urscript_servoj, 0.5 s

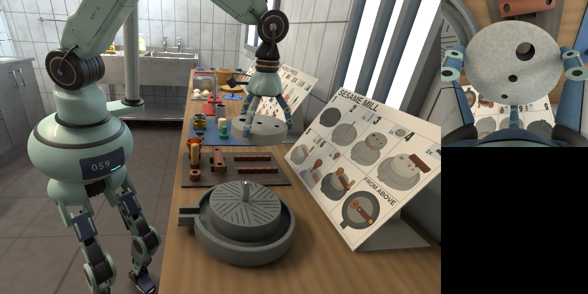R joints -32 28 85 -5 60 -67, 456 290 176, -1 0 -100, -19 98 1, 142, tips 0 -88 143, 72 41 145, -73 42 145. Torso joints 248. Base. Camera 807 -280 421, -59 68 -44, 74 67 5
servoj([-0.5577, 0.4923, 1.4784, -0.0888, 1.0391, -1.1640])
rq_move(0)
set_thumb([0.000, -0.088, 0.143])
set_index([0.072, 0.041, 0.145])
set_middle([-0.073, 0.042, 0.145])
set_torso([0.248])
set_base([0.000, 0.000, 0.0000])

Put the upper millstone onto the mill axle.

servoj([-0.3901, 0.4677, 1.4458, -0.0642, 1.0771, -0.8057])
rq_move(5)
set_thumb([0.000, -0.049, 0.150])
set_index([0.018, 0.011, 0.148])
set_middle([-0.018, 0.011, 0.148])
